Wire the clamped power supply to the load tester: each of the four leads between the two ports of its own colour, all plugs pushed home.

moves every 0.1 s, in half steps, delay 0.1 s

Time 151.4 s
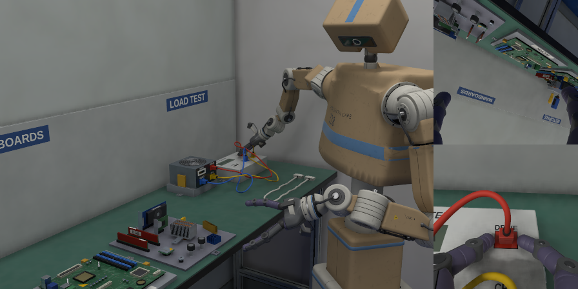C514 R526652799438566542556500583027t500478645i500522646e580558742 L518625529410535526490542410126t500575646i500426647e631624514

hold
hold
R510482494
R518466488e480462496 Le500500500
R530440476e466438488
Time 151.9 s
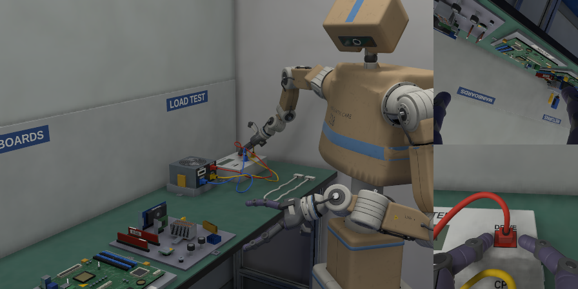C514 R528650799438566542556500583028t500478646i500522646e579556742 L518625529410535526490542410126t500575646i500426647e631624514

R542418470498504498500t500499500e452418478
R544408466490518496500
R540410468480534494500t500493500i500507500
R534424472472550494500t500488500i500512500
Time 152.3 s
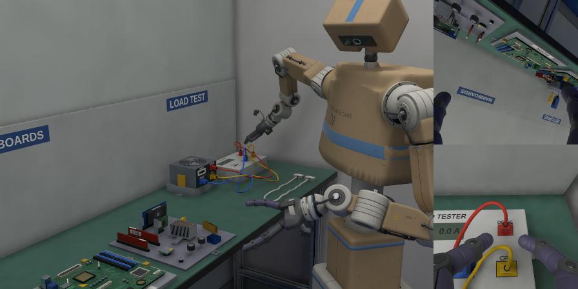C514 R536632792445571545566504575031t500476646i500524646e566534734 L518625529410535526491542410126t500575646i500426647e632624514

R532442474468562496500
R534458478468568500500
R536468480472572504500e486446456
R536478482476572508500
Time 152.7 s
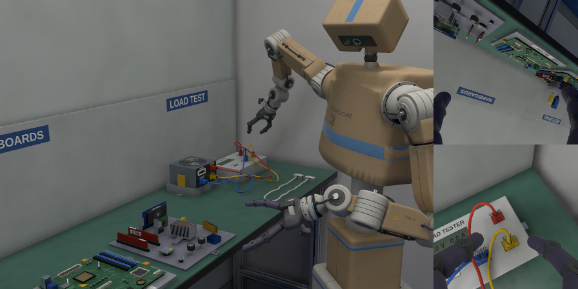C514 R543623788464580549590515541052t500465646i500534646e560522725 L518625529410535526491542410126t500575646i500426647e632624514

R536482482476572510500
R536484482478574512500
R536488482482574512500
R536492482484574514500e502484488
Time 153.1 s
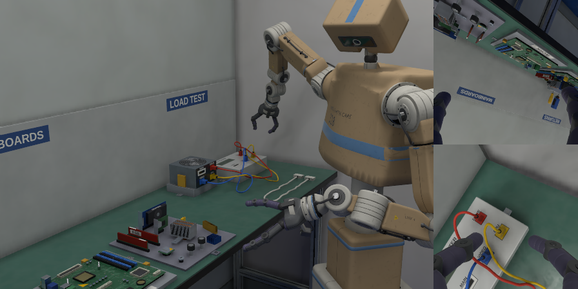C514 R550620784483586549596526486052t500465646i500534646e559514719 L518625529410535526490542410126t500575646i500426647e631624514

R536496484486572516500e510486496
R536498484488574518500e510490500
R534500484490572518500e506494500
R534502482490574520500e494500494
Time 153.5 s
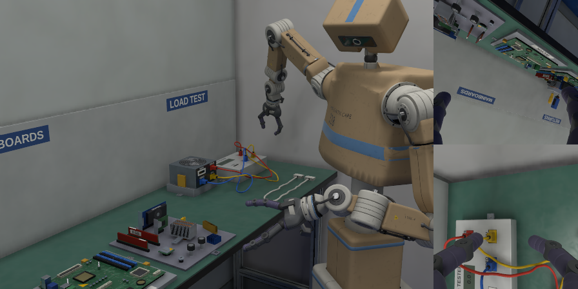C514 R558620781498589545571533438052t500465646i500534646e560511717 L518625529410535526490542410126t500575646i500426647e632624514

R534504482492574520500
R532504482494574520500
R530506482498572522500e502500504
R530510482500572522500e496504502
